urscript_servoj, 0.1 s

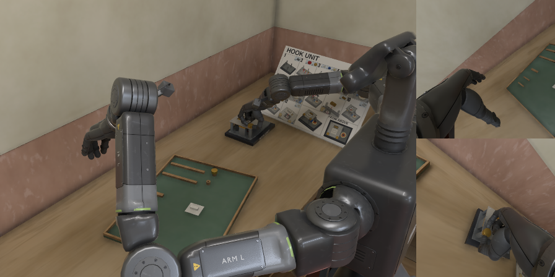R joints 87 61 -91 100 58 -61 52, 547 -322 64, -2 -1 -100, 100 -8 -2, 10, tips 17 30 106, 18 65 107, 6 44 64, -10 42 57, -22 42 51. L joints 88 57 -41 101 71 -106 33, 480 333 326, 0 0 -100, -100 0 0, 96, tips 15 12 123, 21 -106 124, 4 -106 125, -13 -107 122, -28 -104 102. Torso joints 287. Base. Camera -126 750 845, 53 -65 -55, -78 -63 -1
servoj([1.5268, 1.0691, -1.5923, 1.7459, 1.0164, -1.0563, 0.9145]) # right
rq_move(230) # right
set_thumb([0.017, 0.030, 0.106]) # right
set_index([0.018, 0.065, 0.107]) # right
set_middle([0.006, 0.044, 0.064]) # right
set_ring([-0.010, 0.042, 0.057]) # right
set_little([-0.022, 0.042, 0.051]) # right
servoj([1.5369, 0.9897, -0.7150, 1.7683, 1.2368, -1.8428, 0.5676]) # left
rq_move(0) # left
set_thumb([0.015, 0.012, 0.123]) # left
set_index([0.021, -0.106, 0.124]) # left
set_middle([0.004, -0.106, 0.125]) # left
set_ring([-0.013, -0.107, 0.122]) # left
set_little([-0.028, -0.104, 0.102]) # left
set_torso([0.287])
set_base([0.000, 0.000, 0.0000])

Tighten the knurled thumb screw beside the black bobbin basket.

servoj([1.5159, 1.1086, -1.5743, 1.6426, 1.3554, -0.8645, 0.2900]) # right
set_index([0.018, 0.064, 0.107]) # right
set_ring([-0.010, 0.043, 0.056]) # right
set_little([-0.021, 0.042, 0.052]) # right
servoj([1.5358, 0.9899, -0.7154, 1.7688, 1.2363, -1.8422, 0.5677]) # left
set_base([0.000, 0.000, -0.0005])
